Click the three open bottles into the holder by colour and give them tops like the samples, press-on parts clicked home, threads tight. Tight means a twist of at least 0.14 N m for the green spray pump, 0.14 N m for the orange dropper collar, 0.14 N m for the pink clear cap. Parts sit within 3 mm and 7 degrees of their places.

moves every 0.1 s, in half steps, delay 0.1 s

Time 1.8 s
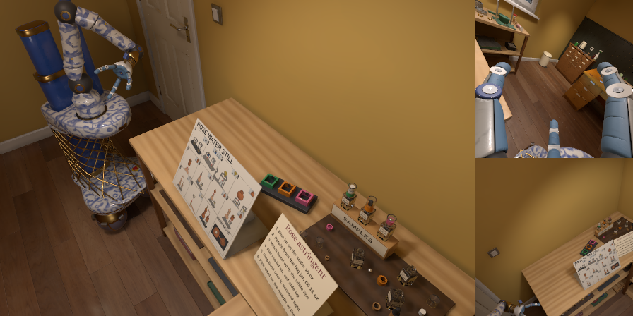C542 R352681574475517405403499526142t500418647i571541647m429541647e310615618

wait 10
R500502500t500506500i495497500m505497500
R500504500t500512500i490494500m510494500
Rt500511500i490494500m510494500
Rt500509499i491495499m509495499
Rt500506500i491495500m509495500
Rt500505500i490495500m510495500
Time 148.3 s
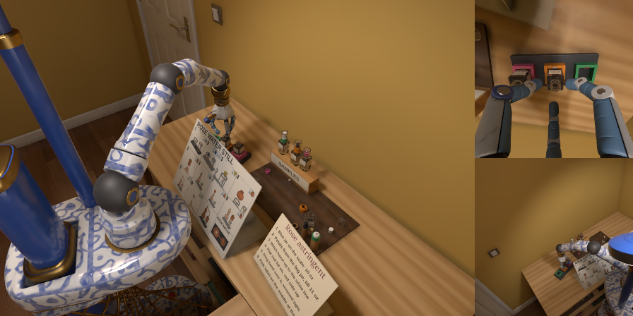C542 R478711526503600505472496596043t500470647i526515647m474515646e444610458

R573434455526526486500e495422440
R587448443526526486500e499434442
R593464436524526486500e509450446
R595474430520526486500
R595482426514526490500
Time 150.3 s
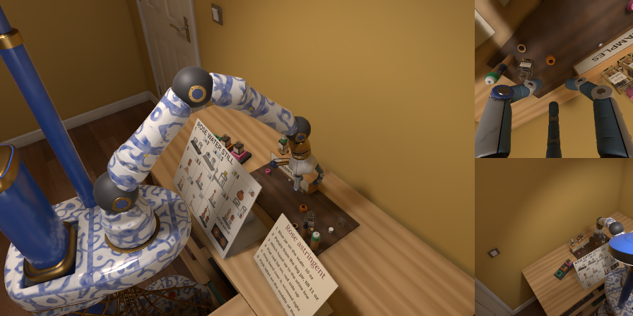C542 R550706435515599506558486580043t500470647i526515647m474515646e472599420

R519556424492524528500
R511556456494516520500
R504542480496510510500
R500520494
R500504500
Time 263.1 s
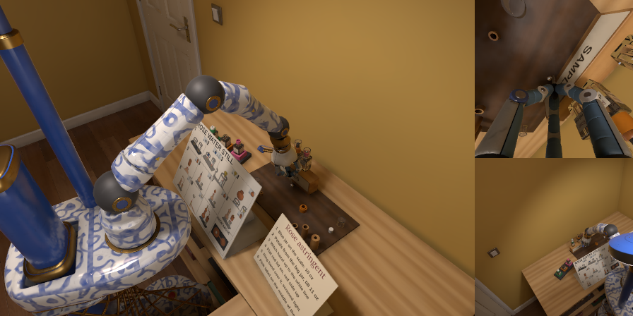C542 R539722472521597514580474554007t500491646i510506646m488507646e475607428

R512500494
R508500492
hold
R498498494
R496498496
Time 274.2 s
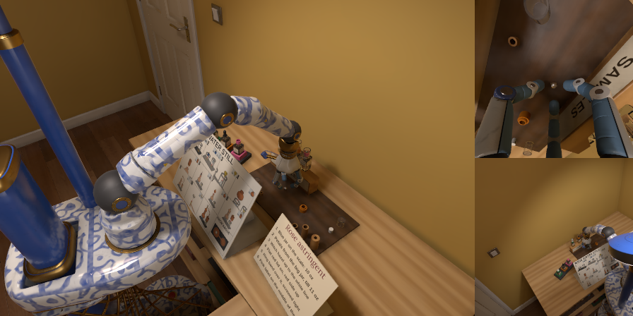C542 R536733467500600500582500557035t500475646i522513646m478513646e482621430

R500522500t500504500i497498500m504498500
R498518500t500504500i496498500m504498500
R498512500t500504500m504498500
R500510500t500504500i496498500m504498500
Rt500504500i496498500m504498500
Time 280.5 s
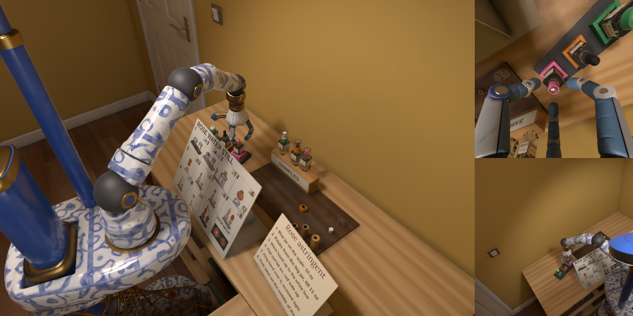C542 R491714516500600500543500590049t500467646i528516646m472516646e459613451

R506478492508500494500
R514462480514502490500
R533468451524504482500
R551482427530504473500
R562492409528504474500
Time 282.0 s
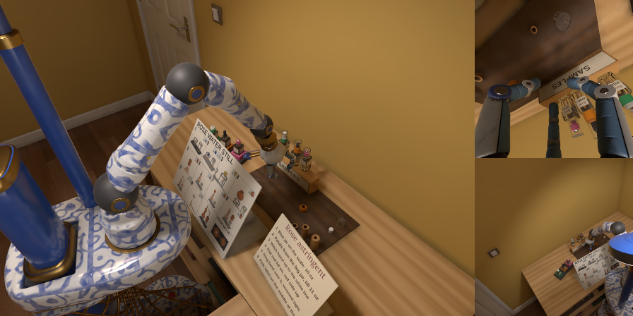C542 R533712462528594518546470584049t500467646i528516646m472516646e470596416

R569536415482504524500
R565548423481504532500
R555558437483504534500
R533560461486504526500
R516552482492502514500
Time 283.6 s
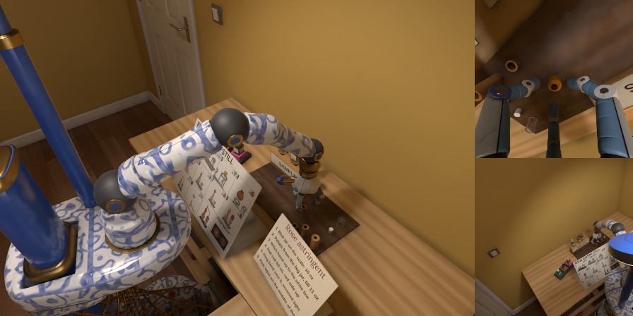C542 R549731441500600500554500584048t500468646i528516646m472516646e490621411

R502530502t500504500
R500524500t500504500i496498500m504498500
R498516500t500504500i496498500m504498500
R500512500t500504500
R500508502t500504500i496498500m504498500
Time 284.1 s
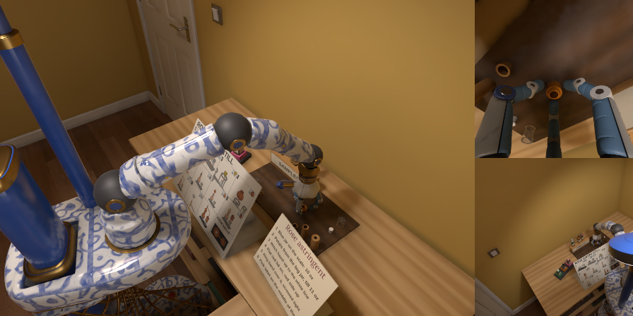C542 R549737441500600500554500584035t500475646i522513646m478513646e491625412

R500502500t500504500i496498500m504498500
Rt500504500
Rt500504500i496498500m504498500
Rt500504500i496498500m504498500
Rt500504500i496498500m504498500
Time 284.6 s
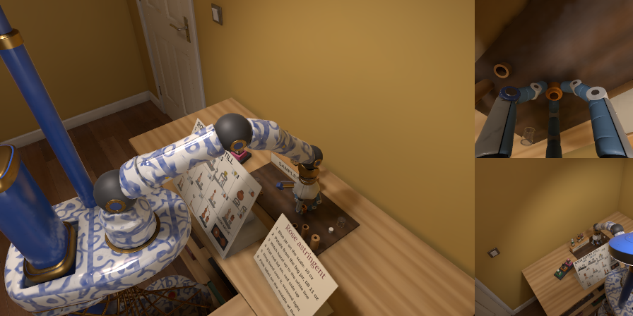C542 R549737441500600500554500584024t500480647i518510647m483510647e491625412

Rt500501499i498499499m502498499
Rt500505497i493496496m507495496
Rt500509495i488493493m512493493
Rt500511495i487492493m513493493
Rt500510496i488493494
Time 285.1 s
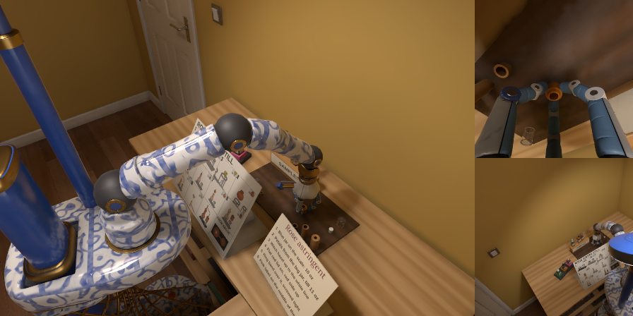C542 R549737441500600500554500584021t500481646i516509646m484509646e491625412

hold
R500494502
R496472504500490496500
R490446510502478490500
R476428522504460482500
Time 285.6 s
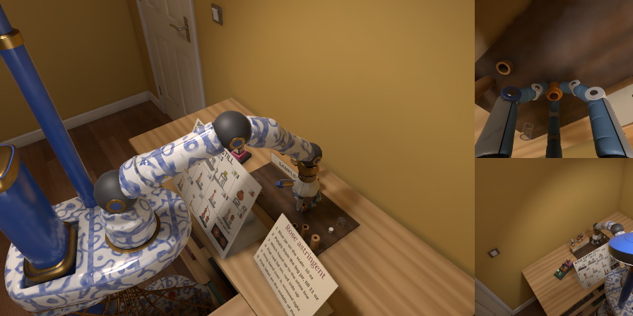C542 R549732442503600501547498588021t500482646i516509646m484509646e489619411

R465426537506446476500
R453432551506438472500
R445442559506436472500
R439452569504434474500
R435458575500434474500
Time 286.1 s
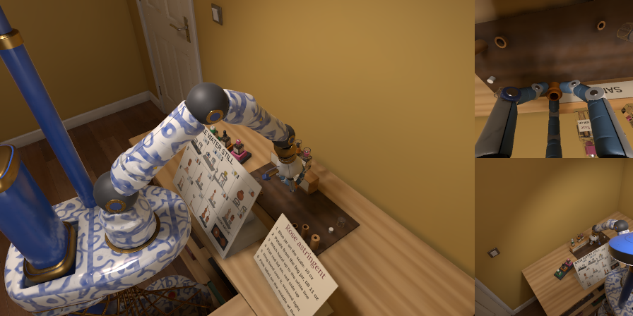C542 R537715456524596513493488599021t500482646i516509646m484509646e475599411

R431462579496434478500
R429464583492434484500
R427470587488432488500
R427472587486432490500
R425474589486432490500
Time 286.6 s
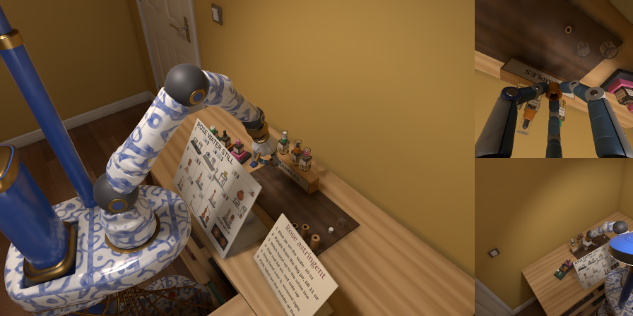C542 R518706478527594522436500577021t500482646i516509646m484509646e466592416

R427476589486432488500
R426480589486432488500
R425484589488432488500
R427486587488432490500
R431490583486432492500
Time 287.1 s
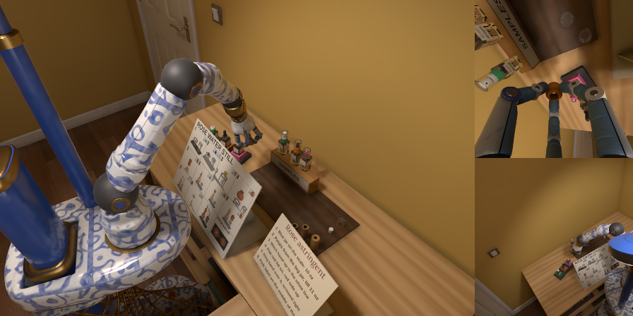C542 R499701501522594526404515525021t500482646i516509646m484509646e464593423

R435492581480434496500
R437494579476436500500
R441498573474436504500
R447504567474436506500
R455510559472436508500
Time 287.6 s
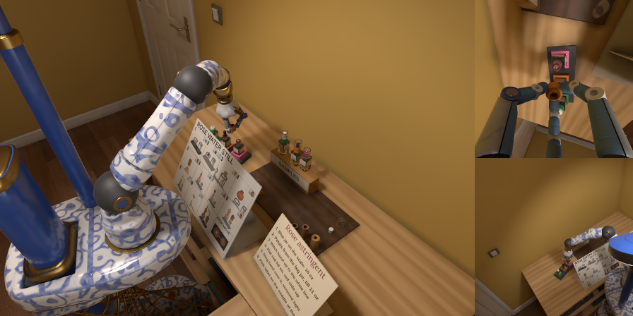C542 R483700521508599515408513464021t500482646i516509646m484509646e468607437

R463516551472440508500m511492494
R475528532480454508500
R486536516488470506500
R496524504494486502500
hold
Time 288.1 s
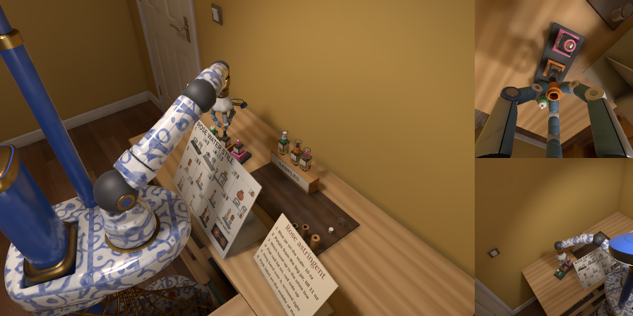C542 R476707528499600500426499433021t500482646i516509646m484509646e467622450

R500500500
hold
hold
hold
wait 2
R500516500
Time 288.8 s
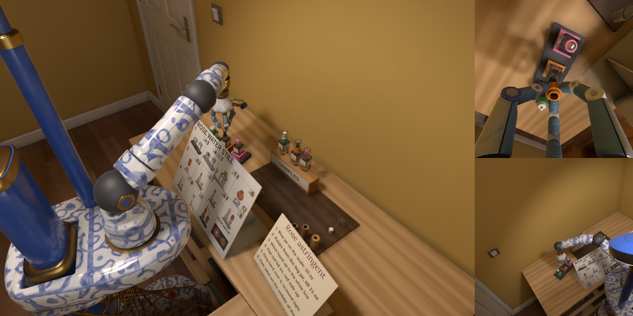C542 R476707528500600500426500433021t500482646i516509646m484509646e467622450

R498534500
R498542500
R500538500
R502530498
R500522500
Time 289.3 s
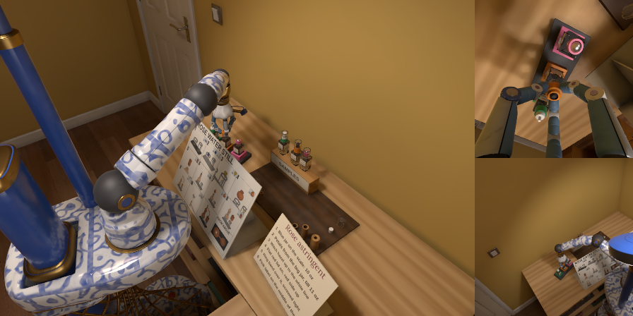C542 R476716528500600500426500433021t500482646i516509646m484509646e468626452

R500512500
hold
hold
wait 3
R500502500500546500500t500509497i489494495m511494495
R502504500500594500500t500508496i490494495m510495495
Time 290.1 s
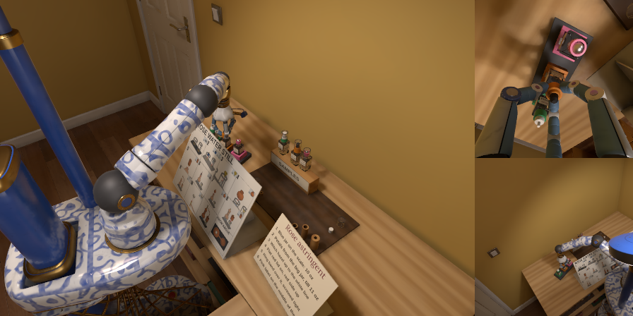C542 R476717528500600500424500435021t500482646i516509646m484509646e468626452

R502504500500618500500t500507497i491495496
R502504500500620500500m509494496
R502504500500620500500m508494496
R502504500500620500500i491496496m507493496e484490506
R502504500500620500500
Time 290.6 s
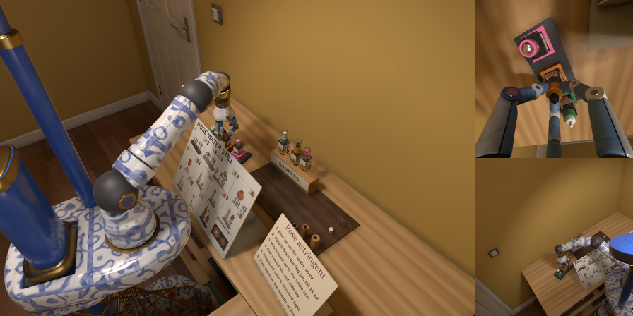C542 R477718528500600500405500532021t500482646i517509646m485510646e463623454

R502504500500620500500
R502504500500620500500
R502504500500620500500
R502502500500620500500
R502502500500620500500
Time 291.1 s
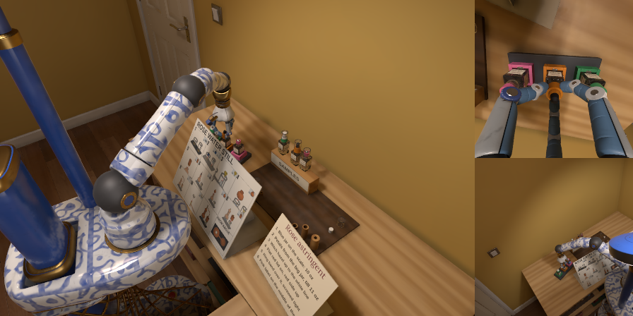C542 R477718528499600500482500598021t500482646i517509646m485510645e458620457

R502504500500620500500
R502504500500620500500t500506497i490497496m506494497
R502502500500620498500
R502502500500622498500
R500504500502622500500
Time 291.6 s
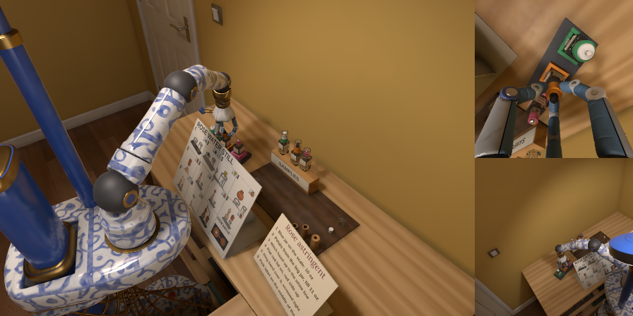C542 R477718528500600500577500563021t500481646i517509646m484509645e451618460

R502504498502620500500
R502502498500620500500
R500502500500620500500e480500510
R500502500500620500500
R500502500500620500500
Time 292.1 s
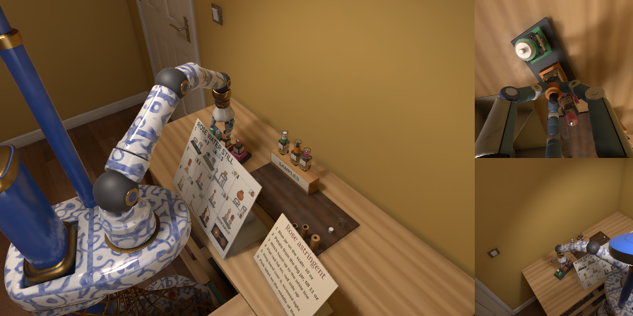C542 R477718528500600500593500462021t500481646i516509645m484509646e446618462

R500504500500620500500
R500504500500620500500
R500502500500620500500
R500502500500612500500
R500502500500574500500i493497497
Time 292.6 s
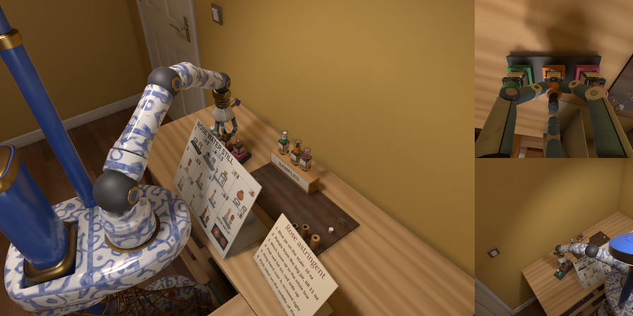C542 R477718528500600500512500401021t500481645i516509645m484509646e439619465

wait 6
Rt500504499i496498499m504498499
Rt500499500i499500500m501500500
Ri501500500m499500500
Rt500498500i501501500m498501500
Rt500498500i502501500
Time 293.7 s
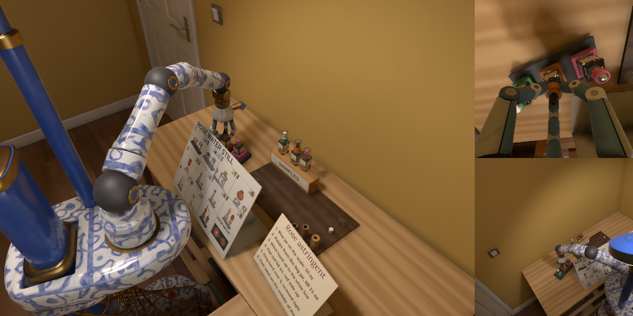C542 R477718528500600500490500400024t500480646i517510646m482510646e438619466

Rt500497500i503502500m498501500
Rm498501500
Rt500498500i503501500m497502500
Rt500498500i502501500m497502500
Rt500498501i502501501
